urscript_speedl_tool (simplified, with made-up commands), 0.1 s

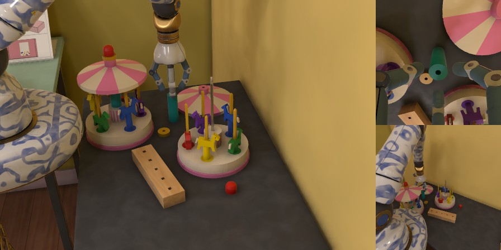R -75 651 1193, 0 100 -1, 90 0 -43, 46, tips 0 -31 147, 27 15 146, -26 15 146. Base. Camera 759, -2 55 84, 100 4 0

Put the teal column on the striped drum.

speedl(in_tool([0.005, -0.001, 0.043, -0.01, 0.06, 0.00]), a=5)
rq_move(173)
set_thumb([0.000, 0.000, 0.000])
set_index([0.000, 0.000, 0.000])
set_middle([0.000, 0.000, 0.000])
set_base([0.000, 0.000, 0.00])
